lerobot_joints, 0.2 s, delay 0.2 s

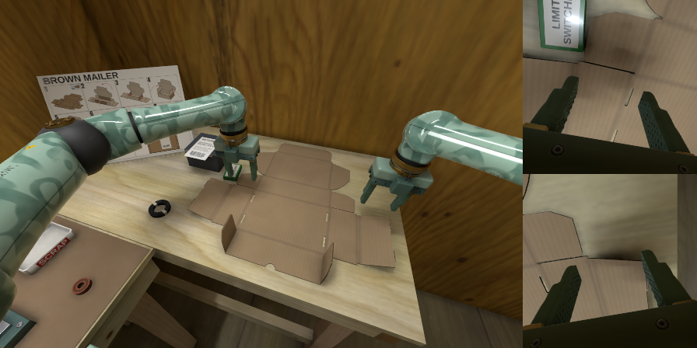R joints 97 31 -97 78 121 -94 75, 572 -172 63, 2 7 -100, 0 -100 -7, 64. L joints 90 34 -85 77 119 -103 75, 574 202 64, 1 -8 -100, -1 -100 8, 64. Torso joints 317. Base. Head 16 42. Camera 154 23 479, 71 20 -67, 28 -96 0
{"right_j1.pos": 97.0, "right_j2.pos": 30.5, "right_j3.pos": -97.1, "right_j4.pos": 77.6, "right_j5.pos": 121.1, "right_j6.pos": -94.4, "right_j7.pos": 75.4, "right_grip.pos": 58, "left_j1.pos": 89.6, "left_j2.pos": 34.3, "left_j3.pos": -84.6, "left_j4.pos": 77.3, "left_j5.pos": 118.6, "left_j6.pos": -103.4, "left_j7.pos": 74.7, "left_grip.pos": 58, "t1.pos": 317.1, "forward.pos": 0.0, "left.pos": 0.0, "turn_left.pos": 0.0, "pan.pos": 16.1, "tilt.pos": 42.4}

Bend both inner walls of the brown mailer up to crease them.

{"right_j1.pos": 99.5, "right_j2.pos": 40.0, "right_j3.pos": -100.4, "right_j4.pos": 98.1, "right_j5.pos": 118.0, "right_j6.pos": -90.9, "right_j7.pos": 87.3, "right_grip.pos": 58, "left_j1.pos": 88.0, "left_j2.pos": 49.2, "left_j3.pos": -83.6, "left_j4.pos": 89.3, "left_j5.pos": 119.7, "left_j6.pos": -104.2, "left_j7.pos": 70.2, "left_grip.pos": 58, "t1.pos": 317.7, "forward.pos": 0.0, "left.pos": 0.1, "turn_left.pos": 0.0, "pan.pos": 16.0, "tilt.pos": 42.5}
